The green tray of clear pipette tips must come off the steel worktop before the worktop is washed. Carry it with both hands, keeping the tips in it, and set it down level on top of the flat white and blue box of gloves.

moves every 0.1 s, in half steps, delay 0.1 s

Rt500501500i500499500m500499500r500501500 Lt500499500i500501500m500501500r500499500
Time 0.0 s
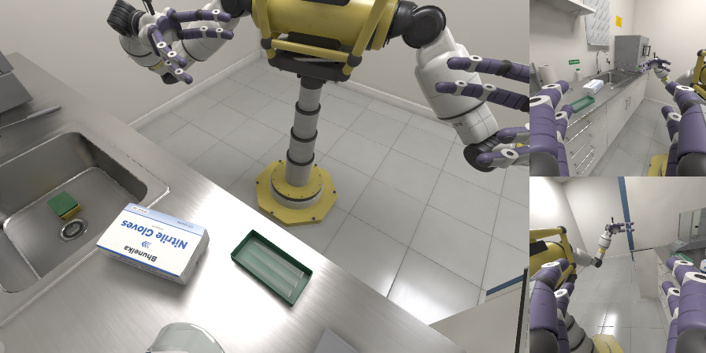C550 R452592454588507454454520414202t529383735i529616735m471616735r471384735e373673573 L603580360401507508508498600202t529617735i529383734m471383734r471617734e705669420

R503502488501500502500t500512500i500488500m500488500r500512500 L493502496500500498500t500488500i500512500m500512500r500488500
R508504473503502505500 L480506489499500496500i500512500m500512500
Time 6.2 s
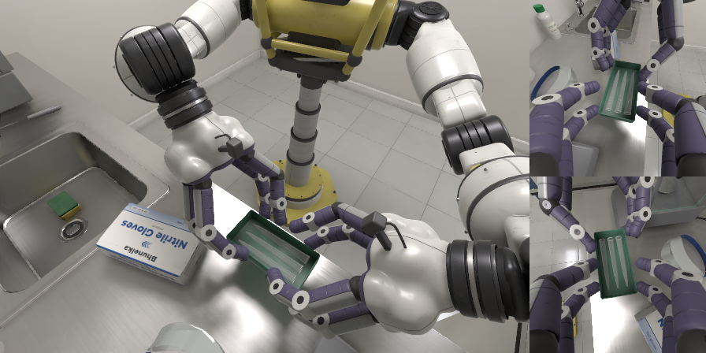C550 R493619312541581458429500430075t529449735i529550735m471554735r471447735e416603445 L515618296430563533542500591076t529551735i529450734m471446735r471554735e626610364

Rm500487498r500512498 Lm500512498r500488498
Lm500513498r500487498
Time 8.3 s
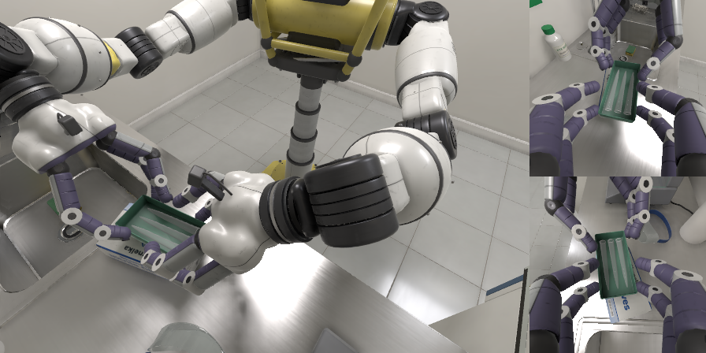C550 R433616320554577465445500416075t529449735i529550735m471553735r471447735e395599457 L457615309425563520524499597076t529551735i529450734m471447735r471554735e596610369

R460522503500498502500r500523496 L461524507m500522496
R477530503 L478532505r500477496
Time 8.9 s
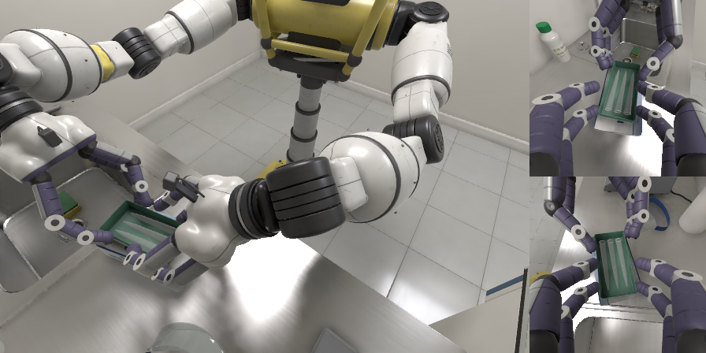C550 R423623321554577466448500415075t529449735i529550735m471553735r471447735e394601459 L448623311423562516521500598076t529551735i529450734m471447735r471553735e592615371

Rr500525495 L500502500r500475495
Rm500475495r500526495 Lm500525495
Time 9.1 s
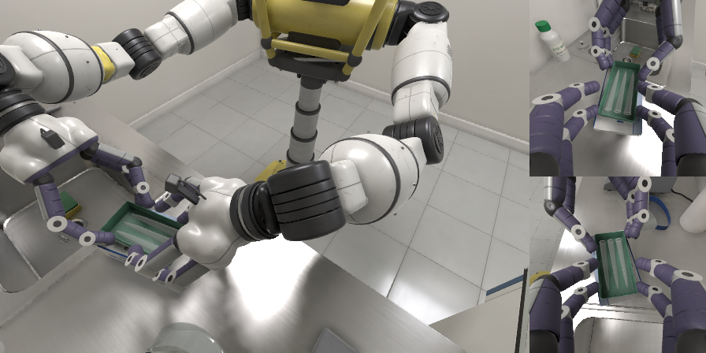C550 R423624321554577466447500415075t529449735i529550735m471553735r471447735e394601459 L448623311423562516521500598076t529551735i529450734m471446735r471553735e593615371

R500502500 Lm500526495
Rm500474495r500527495 Lr500475495
Rt500490500i500511500m500485497r500516497 Lt500510500i500489501m500515497r500486497
Rm500487497r500514497 Lm500514497r500487497
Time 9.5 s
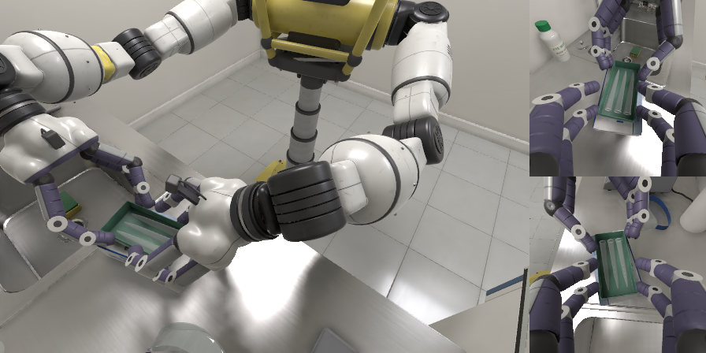C550 R423624321554577466447500415075t529449735i529550735m471553735r471447735e394601459 L448624311423562517521500598076t529551735i529450734m471446735r471553735e593615371

Rm500488497r500513497 Lm500512497r500489497
Rm500490497r500511497 Lm500511497r500490497
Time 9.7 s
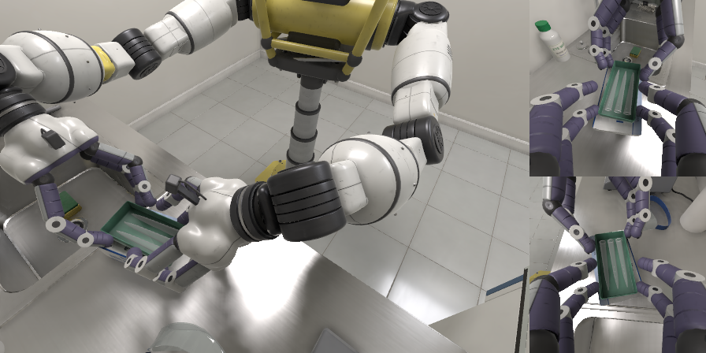C550 R423624321554577466447500415090t529442735i529557735m471553735r471447735e394601459 L448624311423562517521500598090t529559735i529442735m471446735r471553735e593615371

Rm500491497r500510497 Lt500501500m500509497r500492497
Rm500492498r500508498 Lm500508498r500493498
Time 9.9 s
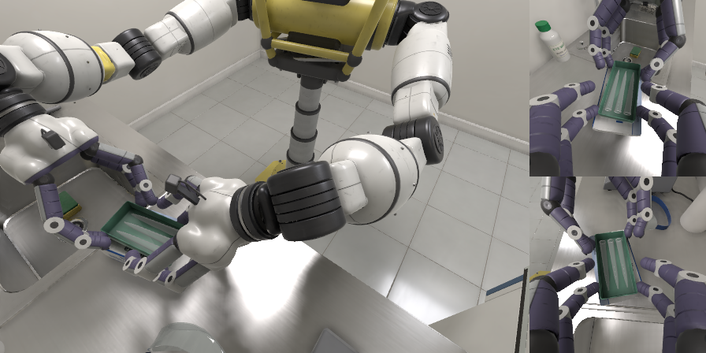C550 R423624321554577466447500415095t529439735i529561735m471554734r471447734e394601459 L448624311423562516521500598096t529561735i529439735m471446734r471554734e593615371

Rm500494498r500507498 Lm500507498r500495498
Rm500495499r500505499 Lm500505499r500496499
Rm500496499r500504499 Lm500504499r500497500
Rm500498500r500503500 Lm500502499r500498500
Rm500499500r500502500 Lm500501500r500499501
Rm500500501r500501501 Lm500499500r500500501
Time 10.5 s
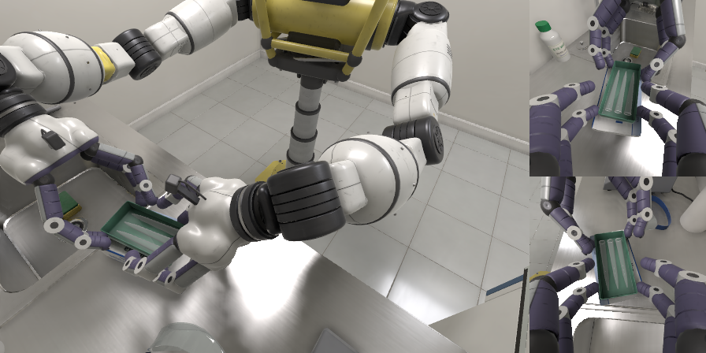C550 R423624321554577466447500415095t529439735i529561735m471554733r471446733e394601459 L448624311423562516521500598096t529561735i529439735m471445733r471555733e593616371

Rm500501501r500500501 Lm500499501r500501501
Rm500502501r500498501 Lm500498501r500502501
Rm500503500r500497500 Lm500497501r500503500
Rm500504500r500496500 Lm500496500r500504500
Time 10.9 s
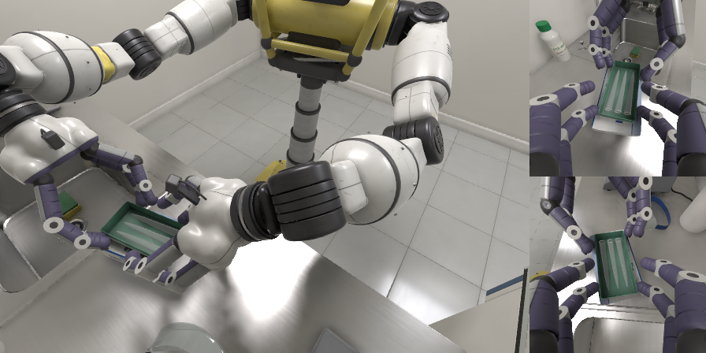C550 R423624321554577466447500415095t529439735i529561735m471556734r471445734e394601459 L448624311423562516520500598096t529561735i529439735m471444734r471557734e593616371

R500492500t500495500i500505500m500509500r500491500 L500492500t500505500i500494499m500491500r500509500
R500476500r500492500 L500478500
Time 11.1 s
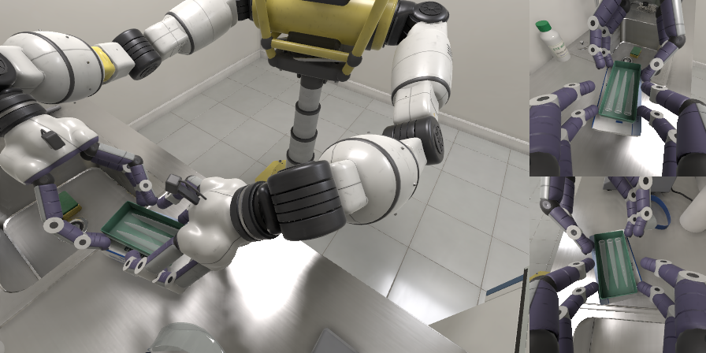C550 R423624321554577466447500415095t529439735i529561735m471558734r471443734e393601459 L448624311423562516520500598096t529561735i529439735m471442734r471559734e593616371

R501454504m500506500e497464497 L503454503m500494500
R501434513r500497500e494458501 L511434507
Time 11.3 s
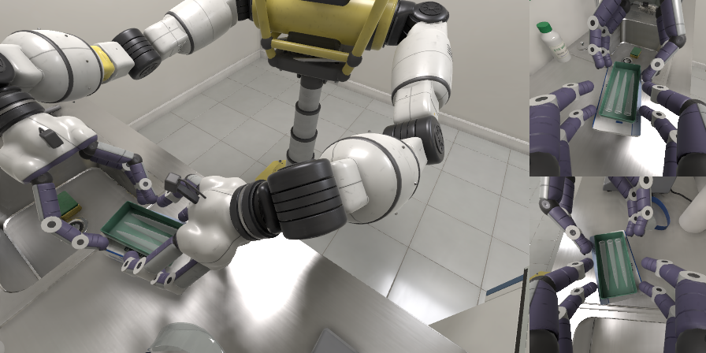C550 R423622321554577466447500415102t529436735i529564735m471563734r471437734e394600459 L448622311423562516520500598104t529565735i529435735m471436734r471564735e593614371

R497424530t500499500 L525424516t500501500
R498424553 L545424527e534490487
